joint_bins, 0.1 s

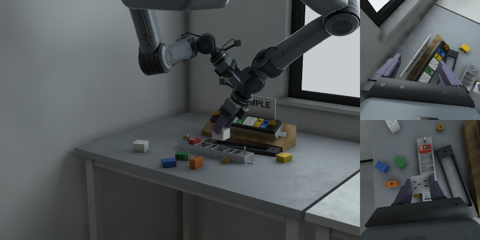R joints 60 20 -120 98 -23 -15 -128, 267 60 111, -10 53 -84, 98 18 0, 44. L joints 6 -9 25 95 -77 -60 173, 508 161 214, 46 -49 -73, -83 -54 -16, 94. Torso joints 587. Base. Camera -1069 -1120 611, 67 69 -26, 72 -70 -1

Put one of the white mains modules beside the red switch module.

125 116 132 116 125 128 133 92 128 128 128 128 128 128 128 255 128 128 128 128
